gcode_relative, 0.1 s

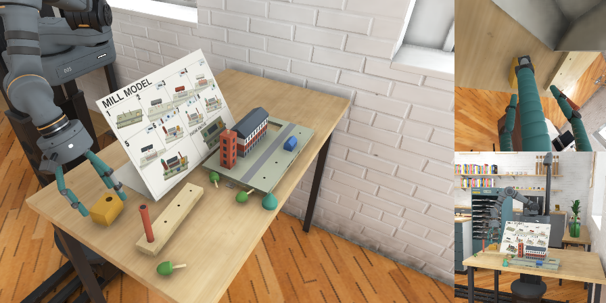R 508 -234 68, 37 8 -93, 25 95 18, 100. Base. Camera 1066 -548 650, -43 67 -61, 84 54 0

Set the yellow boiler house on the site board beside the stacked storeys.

G91 G1 X3.8 Y0.8 Z-8.0 A0.0 B0.2 C-0.5 S91.9
